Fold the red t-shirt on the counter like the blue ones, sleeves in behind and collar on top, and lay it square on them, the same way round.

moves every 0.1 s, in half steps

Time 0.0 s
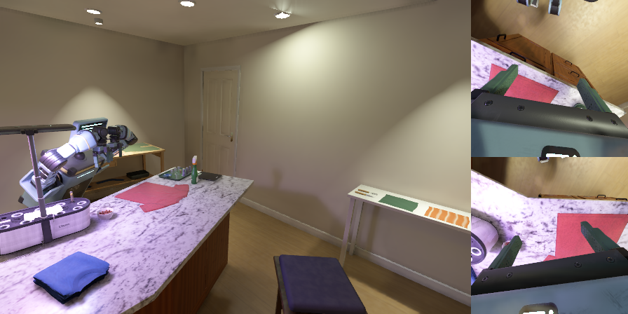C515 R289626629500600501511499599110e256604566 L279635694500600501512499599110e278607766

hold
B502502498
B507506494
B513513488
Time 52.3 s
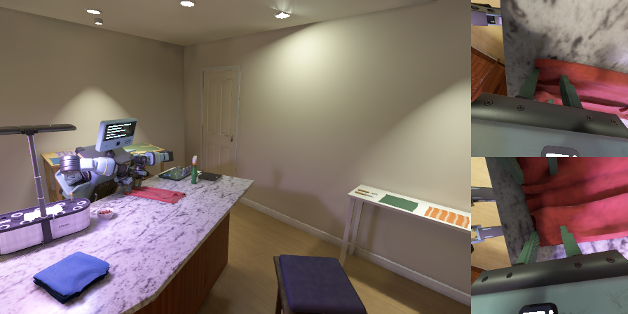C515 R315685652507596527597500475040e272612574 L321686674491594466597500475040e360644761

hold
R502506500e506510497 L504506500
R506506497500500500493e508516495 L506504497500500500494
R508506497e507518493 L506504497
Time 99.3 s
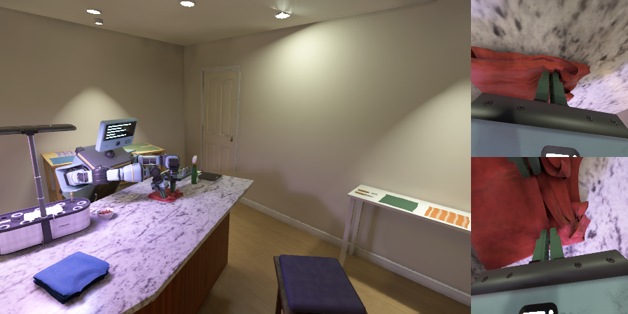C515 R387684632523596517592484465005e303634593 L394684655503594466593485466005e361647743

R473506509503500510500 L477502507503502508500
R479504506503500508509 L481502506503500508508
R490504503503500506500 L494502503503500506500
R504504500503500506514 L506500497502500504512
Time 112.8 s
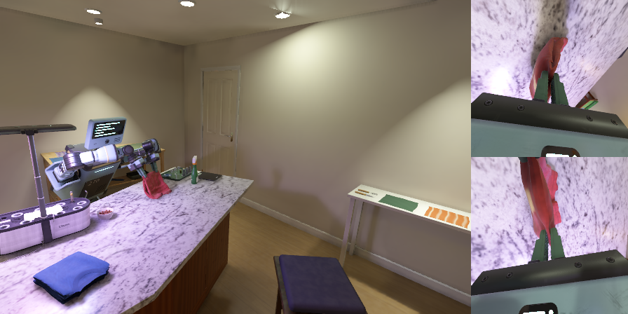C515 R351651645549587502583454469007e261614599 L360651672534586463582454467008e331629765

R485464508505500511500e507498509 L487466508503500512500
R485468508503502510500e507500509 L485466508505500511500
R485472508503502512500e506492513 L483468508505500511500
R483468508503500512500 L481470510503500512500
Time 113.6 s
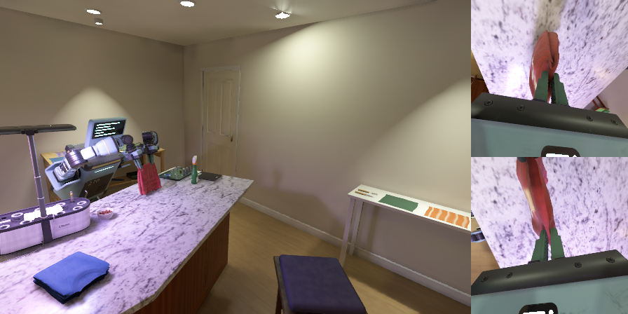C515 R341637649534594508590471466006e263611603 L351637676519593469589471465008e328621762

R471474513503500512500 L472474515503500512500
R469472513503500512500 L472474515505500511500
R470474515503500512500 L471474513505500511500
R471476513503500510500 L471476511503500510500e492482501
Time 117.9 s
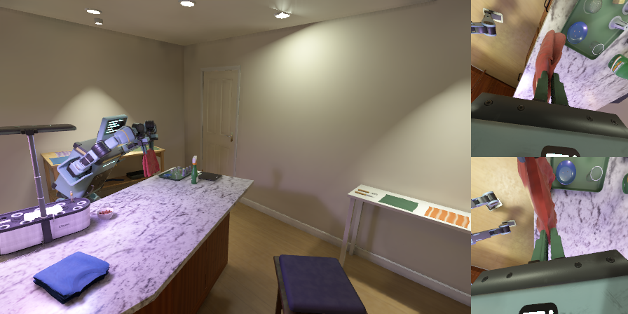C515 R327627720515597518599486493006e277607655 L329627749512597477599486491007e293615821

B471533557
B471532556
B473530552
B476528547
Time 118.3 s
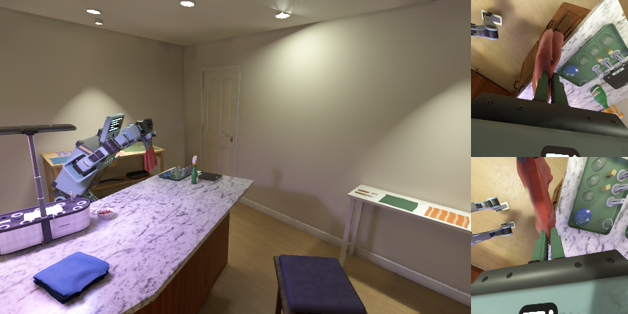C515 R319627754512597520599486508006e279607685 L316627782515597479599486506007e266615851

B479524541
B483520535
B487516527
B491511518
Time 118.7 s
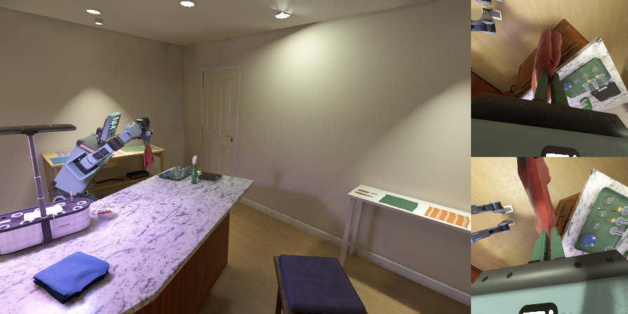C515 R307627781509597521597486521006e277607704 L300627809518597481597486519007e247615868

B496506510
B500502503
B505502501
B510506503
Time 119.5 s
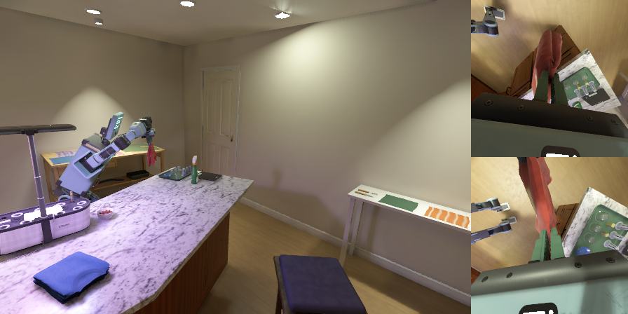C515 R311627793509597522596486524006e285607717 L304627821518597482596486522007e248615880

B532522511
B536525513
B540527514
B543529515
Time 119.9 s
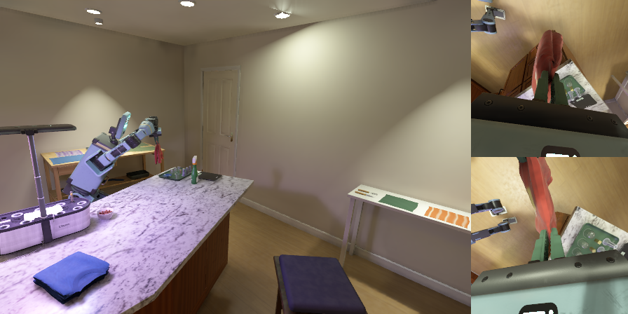C515 R324627814508597522595486528006e300607735 L315627841519597482595486526007e257615896

B546532516
B548534517
B551536518
B553537519
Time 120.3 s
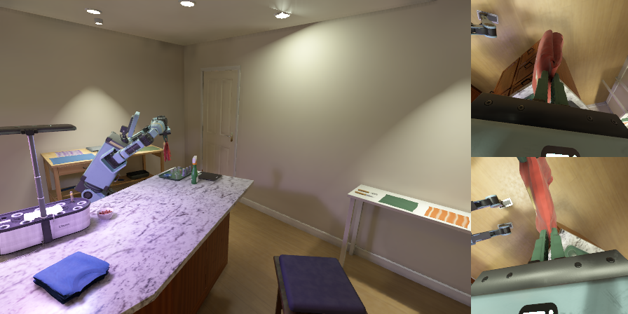C515 R339627842507597523593486533006e319607762 L329627868520597483594486531007e267615920

B555538520
B556538520
B556539520
B556539520
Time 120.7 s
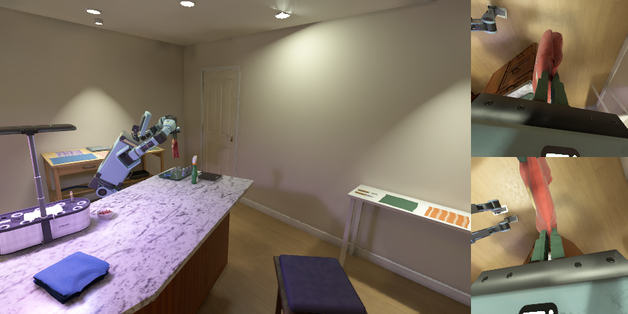C515 R354627874505597523591486539006e339607793 L342627900521597485592486537007e278615948

B556539520
B556539520
B556539520
B554538519
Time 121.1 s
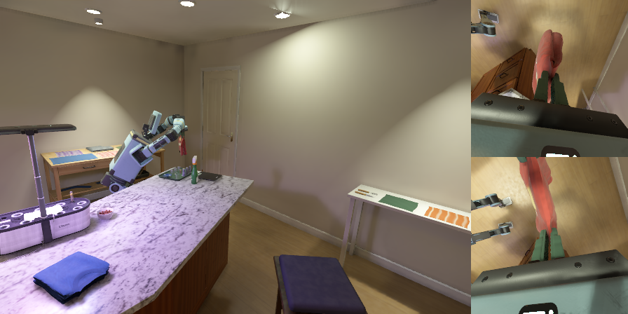C515 R367627908504597523588486545006e357607826 L354627933522597486589486543007e286615977

B552536518
B550535518
B548533517
B545531516
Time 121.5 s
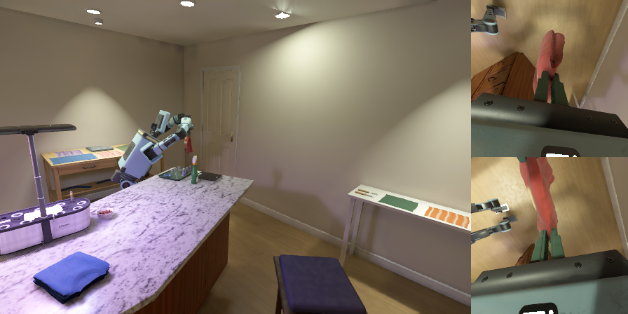C515 R377627939502597523586486549006e372607857 L363627964522597487587486548007e293615999

B542529515
B538526514
B534523512
B530521511
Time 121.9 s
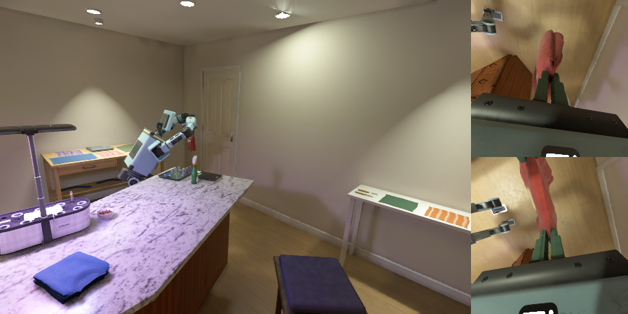C515 R384627964501597523584486553006e382607881 L368628987523597488585486551007e297615999

B527518509
B522515508
B517512506
B512508504
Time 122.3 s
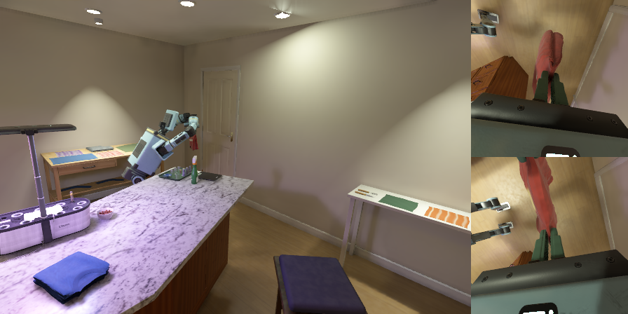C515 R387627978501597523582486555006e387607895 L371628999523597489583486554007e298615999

B508505503
hold
B503500498
B507500495
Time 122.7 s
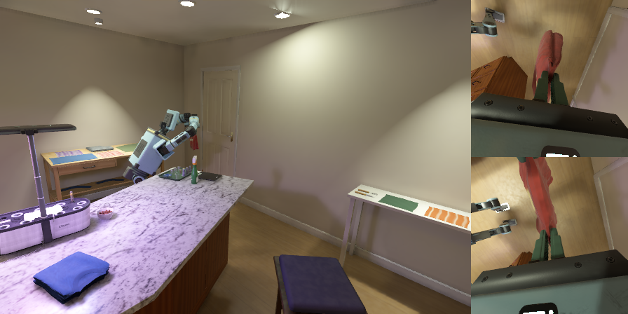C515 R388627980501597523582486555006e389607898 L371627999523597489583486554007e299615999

B513500492
B519500490
B524500487
B528500483
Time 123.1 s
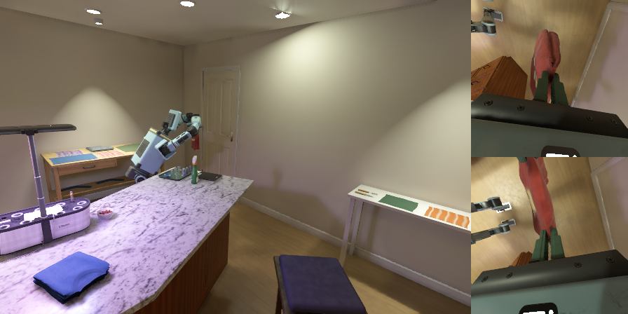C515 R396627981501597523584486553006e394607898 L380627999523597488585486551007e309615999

B533499480
B538499478
B542499475
B546499472
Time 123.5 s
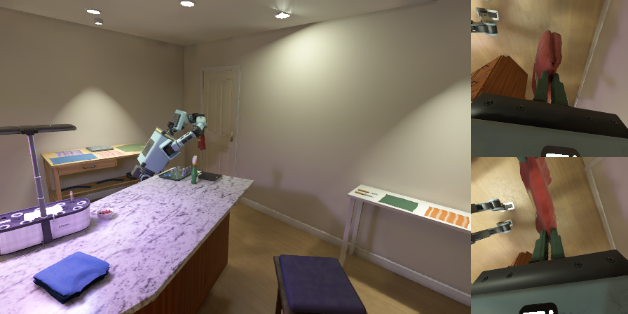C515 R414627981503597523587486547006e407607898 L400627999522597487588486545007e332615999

B550499470
B554498468
B557498466
B560498464
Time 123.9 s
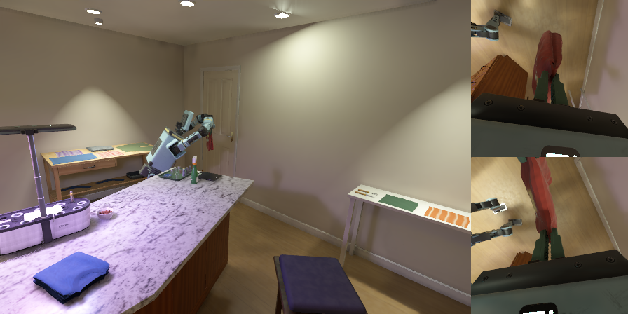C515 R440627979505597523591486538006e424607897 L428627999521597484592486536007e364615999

B563498462
B566497461
B568497460
B569497459
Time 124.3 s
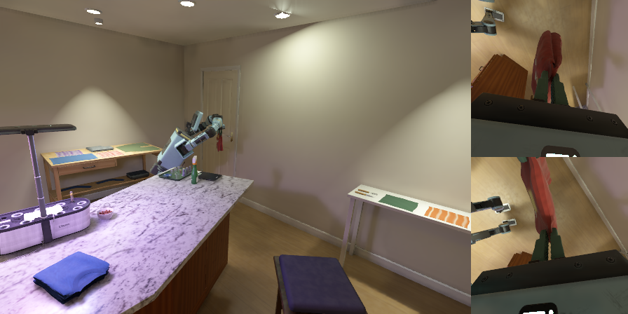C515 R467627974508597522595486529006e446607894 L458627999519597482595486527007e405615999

B571497458
B572497457
B572497456
B573497456
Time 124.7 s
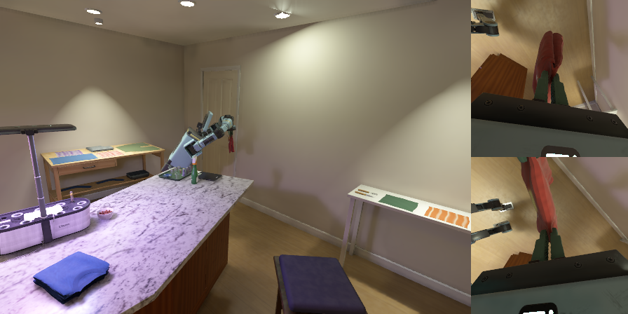C515 R504627961511597521598486514006e469607887 L500627990516597480598486512007e450615999

B573497457
B572497457
B571497457
B570498458
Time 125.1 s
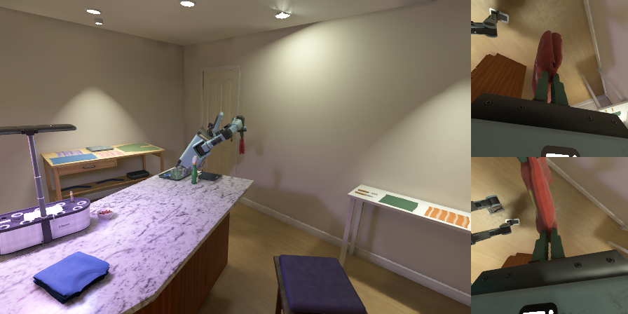C515 R536627946513597519599486501006e491607877 L535627974513597478599486499007e494615999

B569498459
B567497460
B565497461
B562498463
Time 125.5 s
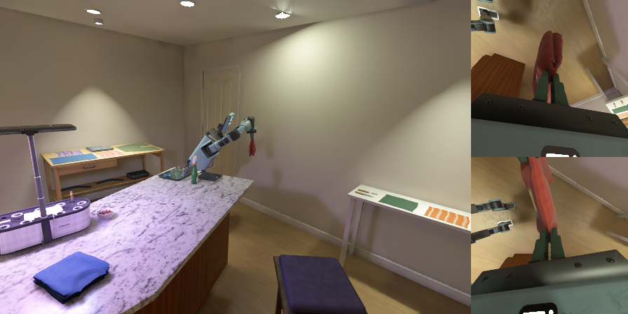C515 R564627928516597517598486489006e510607865 L566627956510597476598486487007e534615999

B559498465
B555498467
B552499469
B548499471
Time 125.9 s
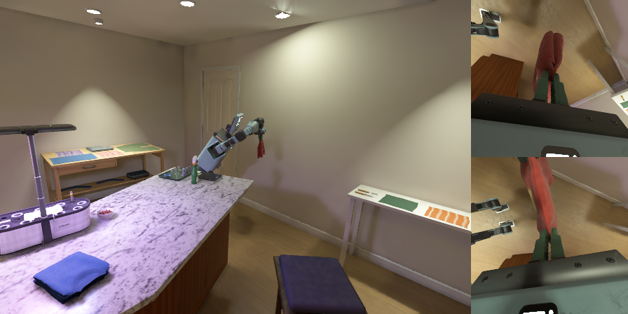C515 R584627910517597516597486478006e524607853 L590627938508597475596486476007e566615999

B544499474
B540499477
B535499479
B530499481
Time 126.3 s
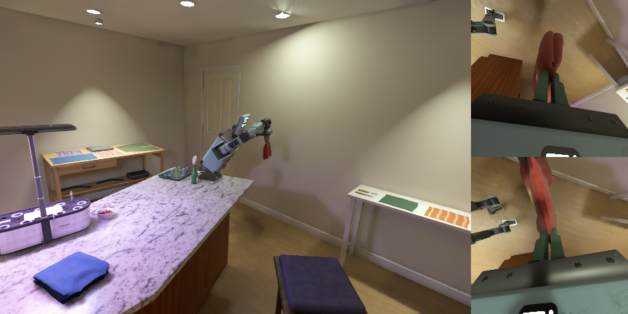C515 R598627896518597514595486471006e534607844 L606628923506597475594486469007e588615999

B526500484
B521500488
B515500491
B510500494
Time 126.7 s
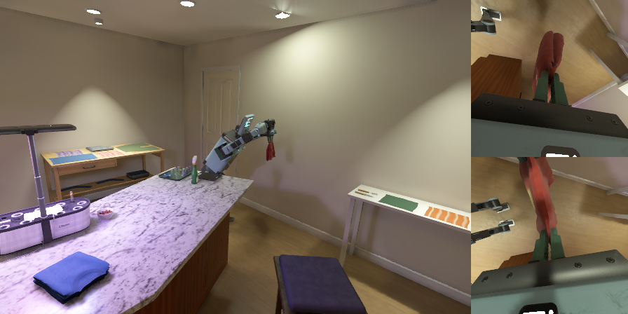C515 R606627888519597514594486467006e539607838 L615628915505597475593486466007e599615994

B505500497
B503500499
B506500498
B512500496
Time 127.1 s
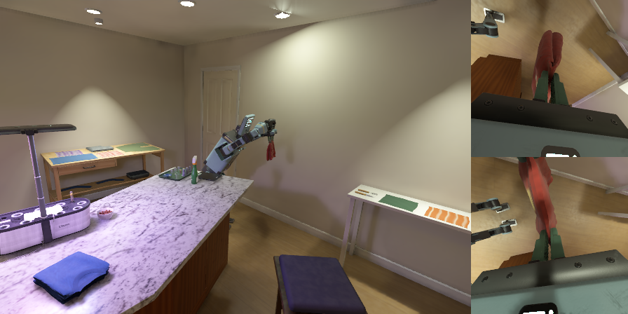C515 R606627887519597513593486467006e540607837 L615627914505597475593486465007e601615993

B518500494
B524500492
B530500490
B536499489
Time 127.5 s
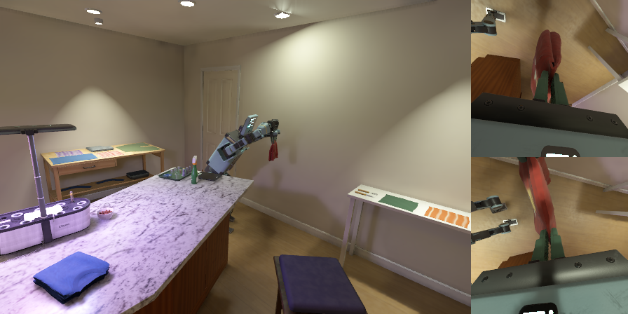C515 R615627880520597513592486464006e547607832 L624627907504597474592486463007e612615986

B540499487
B545499485
B549499484
B553499483
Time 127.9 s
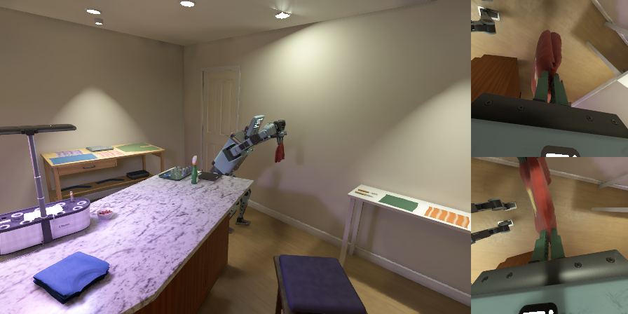C515 R630627867520597512591486460006e561607823 L641627894503597474590486459007e632615973

B557499481
B561499480
B564498479
B567498478
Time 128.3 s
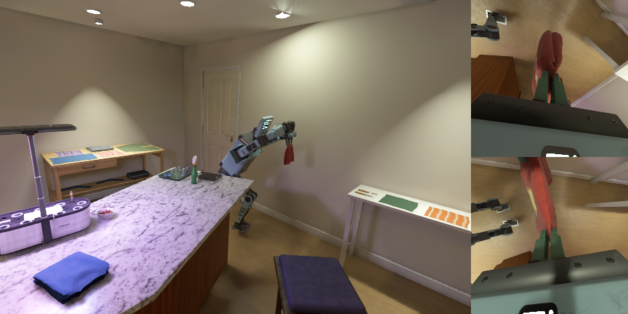C515 R650627849521597511588486455006e578607808 L663627875502597474587486453007e658615955

B569498477
B570498477
B571498477
B572499477
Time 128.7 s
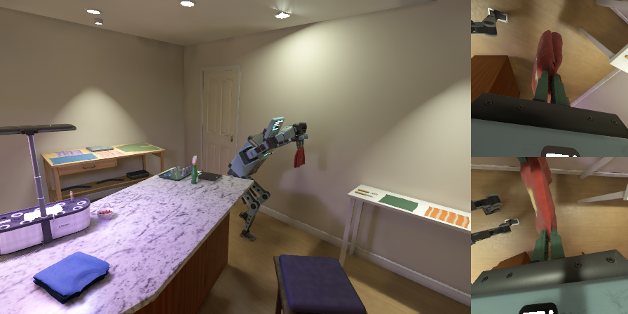C515 R669627829521597509585486450006e597607790 L683627853500597474584486448007e687615930

B572499476
B572498476
B571498477
B569498477
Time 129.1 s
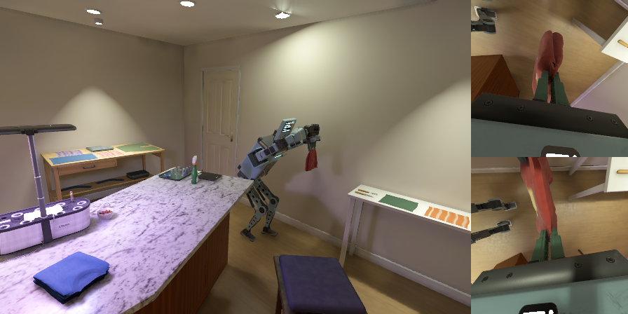C515 R692627800522597508581486443006e615607771 L709627824498597474580486441007e716615904

B568498478
B566498479
B563498479
B560499480
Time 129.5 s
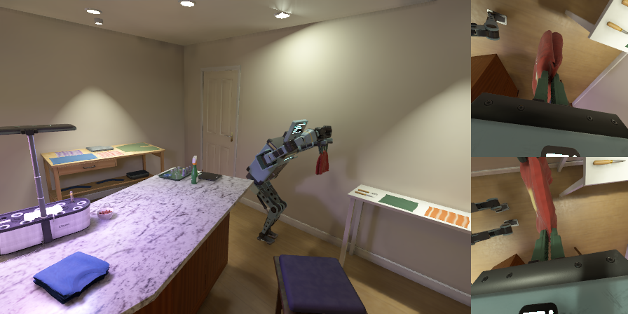C515 R708627779522597506577486438006e630607751 L725627801496597474576486437007e740615877

B556499481
B552499483
B548499484
B543499486
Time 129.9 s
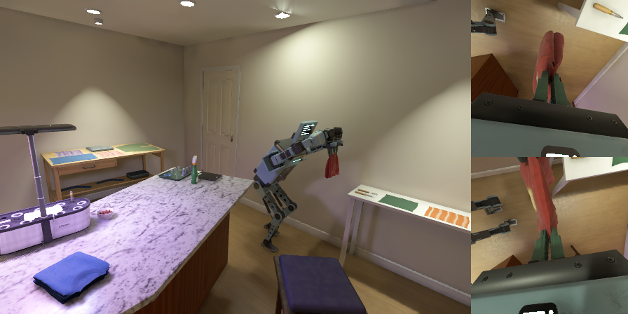C515 R722627755523597505573486433006e642607735 L741627776495597475572486432007e758615855

B538499488
B533500489
B528500490
B523500493
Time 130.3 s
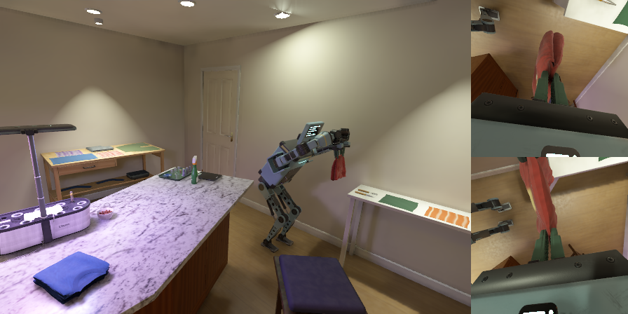C515 R729627742523597504571486431006e648607725 L749628762494597475569486429007e769615840

B517500495
B510500497
B504500498
hold
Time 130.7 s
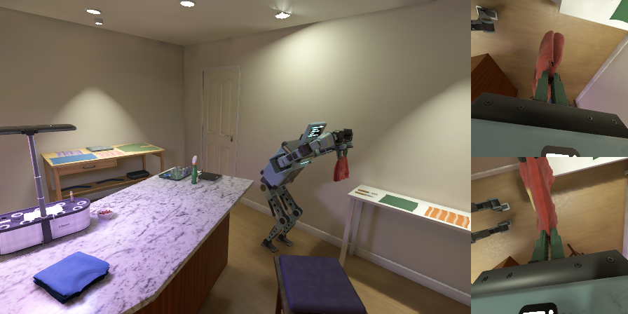C515 R732627737523597504570486430006e651607721 L752628757493597475569486429007e772615835

hold
hold
hold
hold
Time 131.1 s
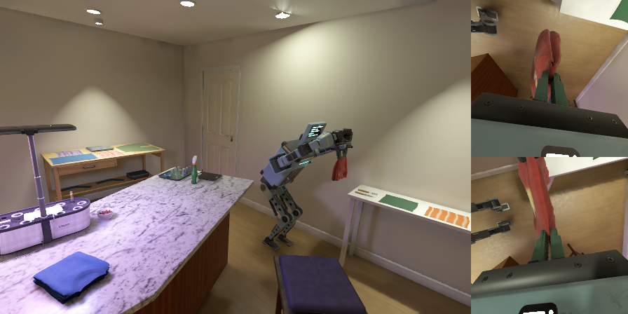C515 R732627737523597504570486430006e651607721 L752627758493597475569486429007e772615835

hold
hold
hold
hold
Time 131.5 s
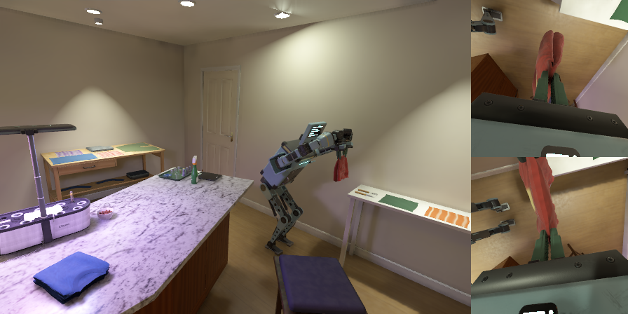C515 R732627737523597504570486430006e651607721 L752627758493597475569486429007e772615835

hold
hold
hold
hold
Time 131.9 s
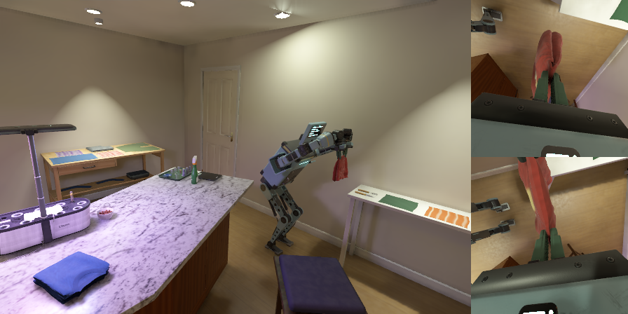C515 R732627737523597504570486430006e651607721 L752627758493597475569486429007e772615835

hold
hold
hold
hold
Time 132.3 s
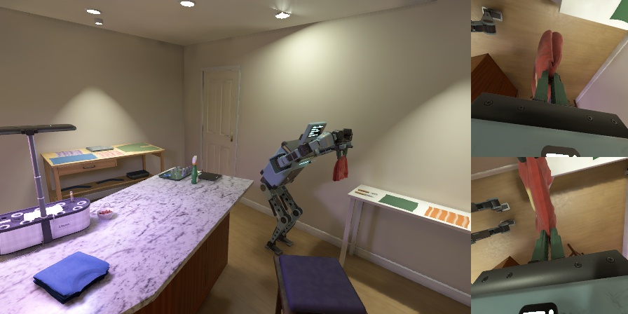C515 R732627737523597504570486430006e651607721 L752627758493597475569486429007e772615835

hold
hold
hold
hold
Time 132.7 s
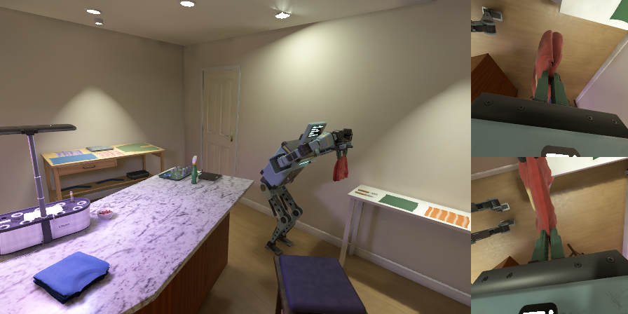C515 R732627737523597504570486430006e651607721 L752627758493597475569486429007e772615835

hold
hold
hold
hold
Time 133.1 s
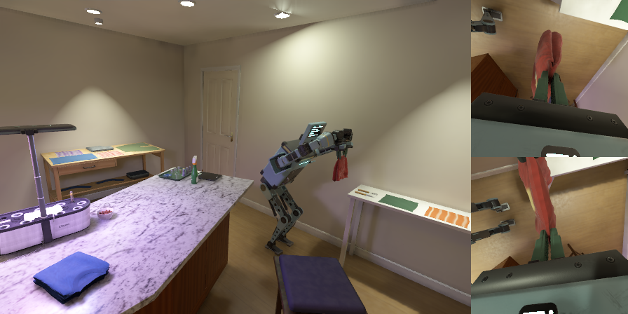C515 R732627737523597504570486430006e651607721 L752627758493597475569486429007e772615835

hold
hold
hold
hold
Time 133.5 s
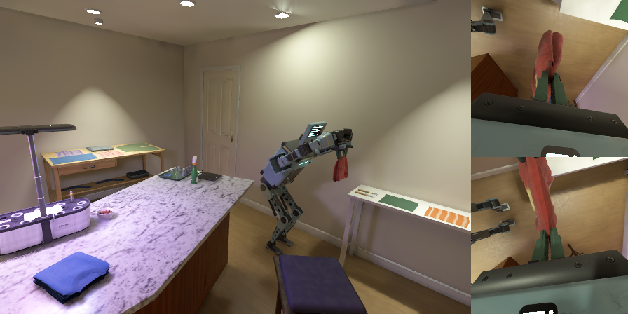C515 R732627737523597504570486430006e651607721 L752627758493597475569486429007e772615835

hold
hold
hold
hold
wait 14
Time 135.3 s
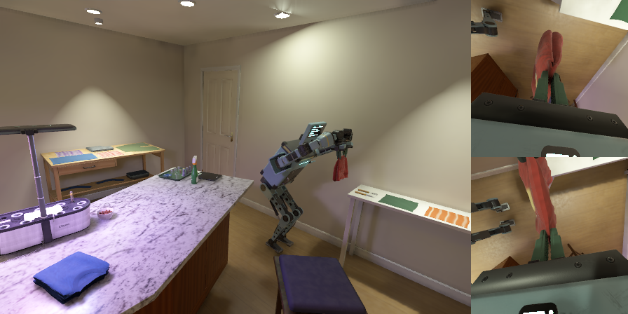C515 R732627737523597504570486430006e651607721 L752627758493597475569486429007e772615835

B503499498
B508498494
B515496490
B521494486
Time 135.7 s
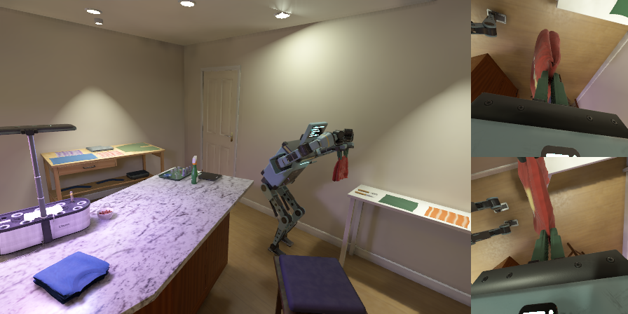C515 R732627732523597503568486428006e650607718 L752627752493597475567486427007e774615830

B527492483
B532490479
B538489475
B543488472
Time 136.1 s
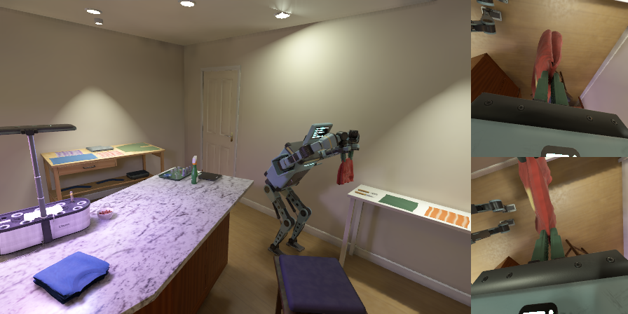C515 R731627712523597501563486424006e649607705 L753627731491597476562486423007e780615809

B547486469
B551484466
B555483463
B558482461
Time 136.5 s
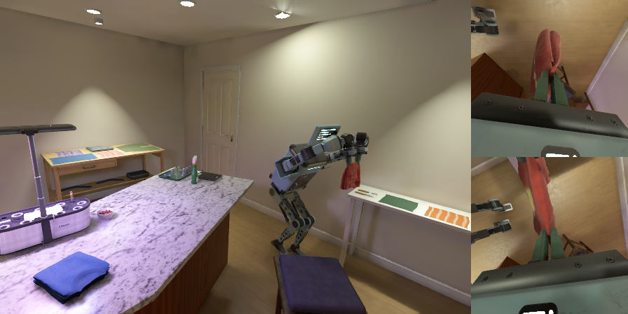C515 R728627686523597499556486418006e646607685 L752627702489597476554486417007e786615775

B561481459
B564480458
B566479456
B567479455
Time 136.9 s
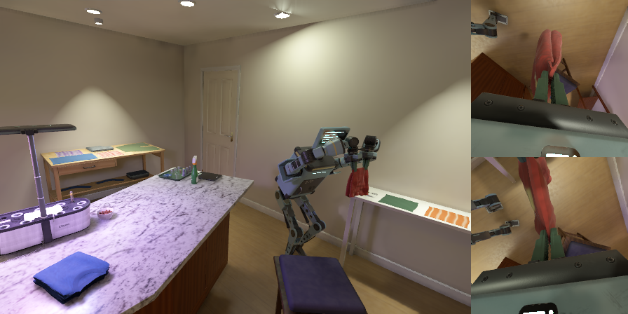C515 R719627645523597496543486411006e638607660 L745627658486597478541486410007e789615731

B567479455
B568478455
B568478455
B567479455
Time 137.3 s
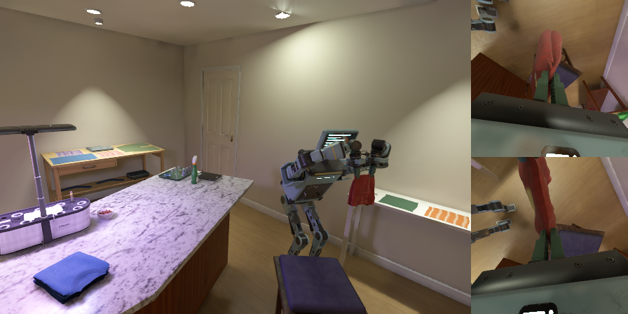C515 R705627609522597493530486406006e627607634 L732627618483597481529486405007e786615683

B566479456
B565480457
B562481458
B559482460
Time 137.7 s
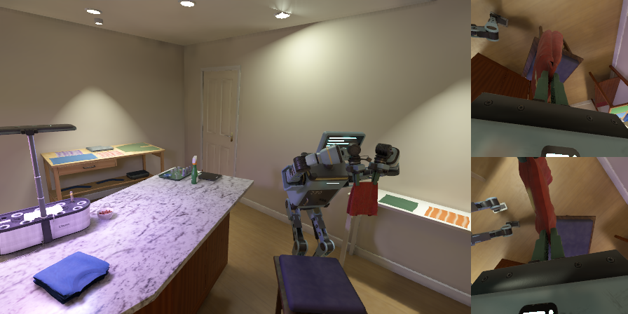C515 R687627576521597490518486403006e613607612 L715628582480597483516486402007e777615639

B556483463
B553484465
B548485468
B544487471
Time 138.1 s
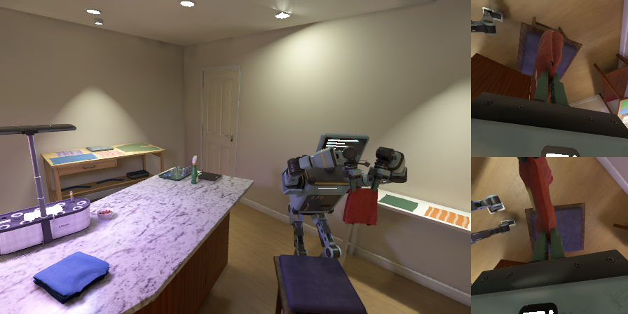C515 R669627552520597488507486401006e599607595 L698628555479597486505486401007e765615604

B539488474
B534490477
B528492481
B522494485
